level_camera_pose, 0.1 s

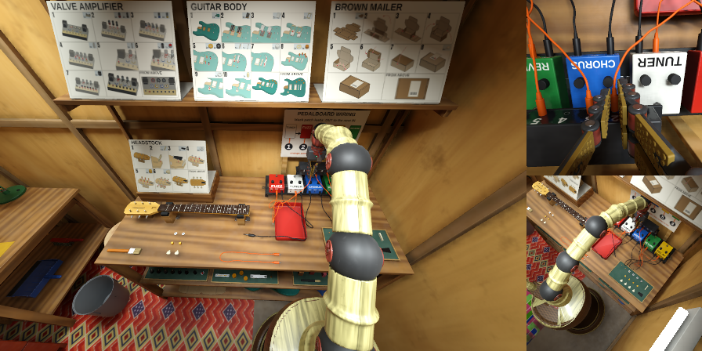R 278 739 749, 0 100 -3, -100 0 3, 9. Base. Camera 901, 0 71 71, 100 0 0
R569685437500600497400500503009 B500500500

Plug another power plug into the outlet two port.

R570685440500600499400500503000
